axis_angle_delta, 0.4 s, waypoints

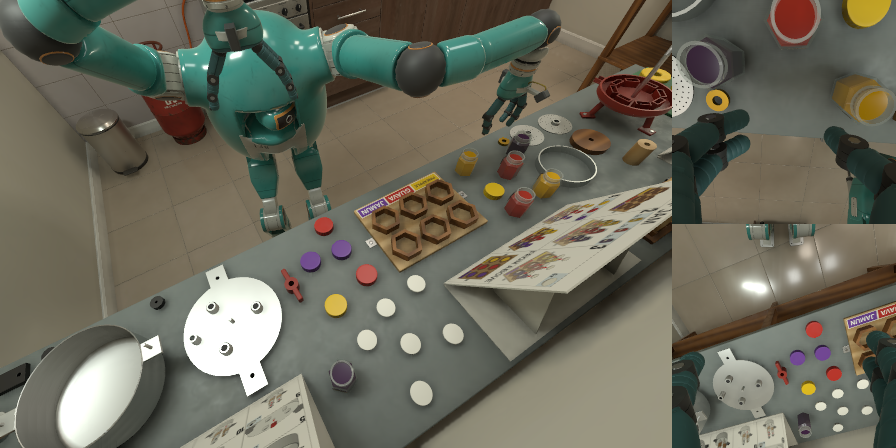R 372 0 1147, 0 0 -100, 0 100 0, 126, tips 0 -75 146, 12 74 147, -12 74 147. L 326 609 917, 0 -1 -100, 32 -95 1, 60, tips 0 42 145, 12 -36 146, -12 -36 146. Base. Camera 922 56 1464, -57 8 -82, 22 97 -6

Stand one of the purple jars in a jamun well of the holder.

right position: 0.0 0.0 0.0
left position: 2.4 8.7 -0.3; rotation: 0.56 -0.11 -0.82 1.0; gripper: 6.4; thumb: 0.0 -0.1 0.0; index: 0.0 -0.3 0.0; middle: 0.0 -0.3 0.0
